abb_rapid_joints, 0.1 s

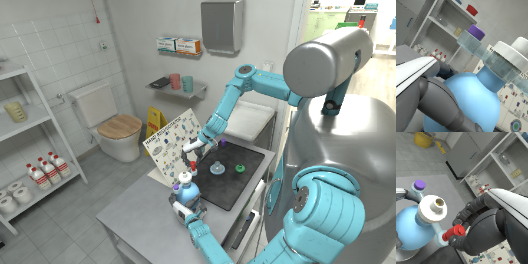R joints 97 30 -110 114 46 -64 87, 468 -72 285, -1 1 -100, 98 20 -1, 15, tips 15 31 124, 24 61 125, 7 62 125. L joints 21 20 -54 73 24 12 88, 484 -5 155, 18 -97 -18, -98 -18 0, 96, tips 16 13 123, 21 -97 125, 5 -101 125. Torso joints 422. Base. Camera 147 556 936, 34 -75 -57, -93 -37 -7
T_ROB_R: MoveAbsJ [96.7,30.1,-110.5,113.7,46.5,-64.3,87.5], vmax, fine, tool0;
T_ROB_R: g_MoveTo 15.3;
T_ROB_R: Set_thumb [15.1,31.4,123.9];
T_ROB_R: Set_index [23.8,61.0,125.5];
T_ROB_R: Set_middle [7.0,62.4,125.0];
T_ROB_L: MoveAbsJ [21.2,20.4,-53.6,73.0,23.6,11.8,88.3], vmax, fine, tool0;
T_ROB_L: g_MoveTo 96.0;
T_ROB_L: Set_thumb [15.6,13.2,122.6];
T_ROB_L: Set_index [21.0,-97.3,125.4];
T_ROB_L: Set_middle [4.5,-101.2,125.1];
Set_torso [422.5];
Set_base [0.0,0.0,0.0];

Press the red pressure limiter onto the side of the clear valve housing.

T_ROB_R: MoveAbsJ [96.2,29.7,-110.6,113.6,45.9,-64.4,87.9], vmax, fine, tool0;
T_ROB_R: g_MoveTo 0.7;
T_ROB_R: Set_thumb [18.1,58.2,113.3];
T_ROB_R: Set_index [21.2,47.0,120.1];
T_ROB_R: Set_middle [6.1,49.5,119.1];
T_ROB_L: MoveAbsJ [21.3,20.4,-53.7,73.0,23.7,11.7,88.4], vmax, fine, tool0;
T_ROB_L: g_MoveTo 82.5;
T_ROB_L: Set_thumb [16.2,-18.7,127.5];
T_ROB_L: Set_index [19.6,-71.2,126.4];
T_ROB_L: Set_middle [5.2,-85.3,125.1];
Set_base [-0.1,0.0,0.0];
